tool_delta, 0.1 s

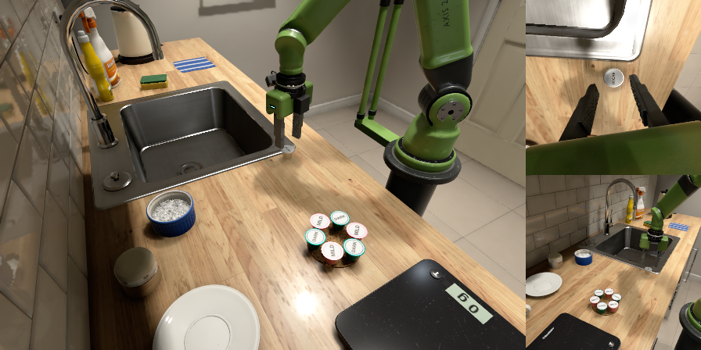R 55 403 616, 0 100 0, 71 0 70, 52. Camera 457, -1 64 77, 100 2 0

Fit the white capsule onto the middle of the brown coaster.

R501500514
